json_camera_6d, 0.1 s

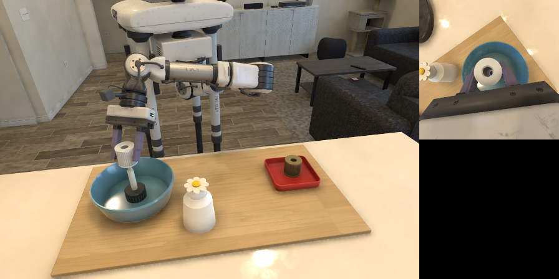R -209 40 675, -11 99 -7, -97 -9 23, 47. Camera 1450, -4 -85 -52
{"arm": {"position": [-0.209, 0.040, 0.675], "rotation": [-0.224, -0.096, -0.970, -0.968, -0.091, 0.233], "gripper": 0.047}}

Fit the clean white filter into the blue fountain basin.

{"arm": {"position": [-0.209, 0.042, 0.676], "rotation": [-0.225, -0.096, -0.970, -0.968, -0.090, 0.233], "gripper": 0.039}}
